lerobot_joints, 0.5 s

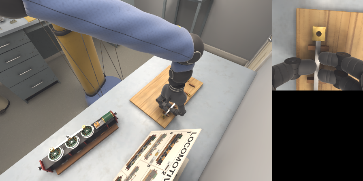R joints 85 47 -113 82 -63 0 -34, 817 -433 28, 1 1 -100, -94 35 0, 2, tips 0 -13 159, 15 11 161, -15 11 160. Torso joints 923. Camera 819 -808 633, -27 55 -79, 92 39 -3
{"j1.pos": 85.2, "j2.pos": 46.9, "j3.pos": -112.6, "j4.pos": 81.8, "j5.pos": -63.0, "j6.pos": 0.1, "j7.pos": -34.1, "grip.pos": 1, "thumb_x.pos": 0.0, "thumb_y.pos": -13.3, "thumb_z.pos": 159.2, "index_x.pos": 15.2, "index_y.pos": 10.6, "index_z.pos": 160.8, "middle_x.pos": -15.2, "middle_y.pos": 11.0, "middle_z.pos": 160.3, "t1.pos": 922.9}

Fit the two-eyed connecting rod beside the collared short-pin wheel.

{"j1.pos": 86.0, "j2.pos": 47.2, "j3.pos": -112.3, "j4.pos": 82.5, "j5.pos": -63.9, "j6.pos": 0.2, "j7.pos": -33.8, "grip.pos": 0, "thumb_x.pos": 0.0, "thumb_y.pos": -4.5, "thumb_z.pos": 152.9, "index_x.pos": 15.2, "index_y.pos": 2.2, "index_z.pos": 156.3, "middle_x.pos": -15.2, "middle_y.pos": 4.5, "middle_z.pos": 156.9, "t1.pos": 923.0}
